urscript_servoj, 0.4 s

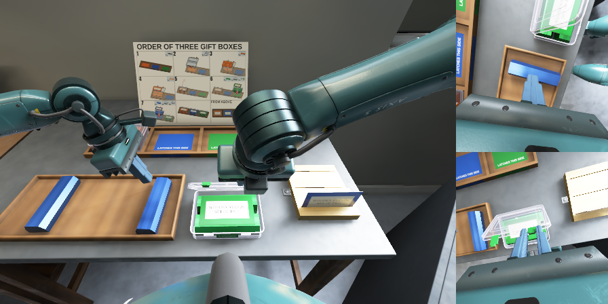R joints 116 22 -106 128 -99 76 -73, 371 -40 160, 41 1 -91, 1 -100 0, 18. L joints 92 59 -94 114 -82 74 -35, 418 191 113, 2 -27 -96, -100 -2 -2, 0. Torso joints 324. Base. Head 0 43. Camera 112 0 477, 73 0 -68, 0 -100 0
servoj([2.0246, 0.3774, -1.8560, 2.2352, -1.7195, 1.3307, -1.2819]) # right
rq_move(214) # right
servoj([1.6088, 1.0230, -1.6358, 1.9946, -1.4243, 1.2983, -0.6080]) # left
rq_move(255) # left
set_torso([0.324])
set_base([0.000, 0.000, 0.0000])
set_head([-0.0006, 0.7498])

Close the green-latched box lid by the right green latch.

servoj([1.8778, 0.3676, -1.8809, 2.2357, -1.6100, 1.2796, -1.3060]) # right
rq_move(216) # right
